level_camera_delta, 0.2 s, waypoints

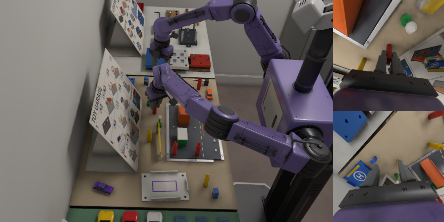R 25 935 1248, 0 100 0, 87 0 -49, 52. L 6 1007 1078, -13 97 22, -86 0 -51, 17. Base. Camera 1058, 4 69 72, 100 -6 0

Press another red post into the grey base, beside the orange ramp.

R500500500 L503472493500499500483 B500500500
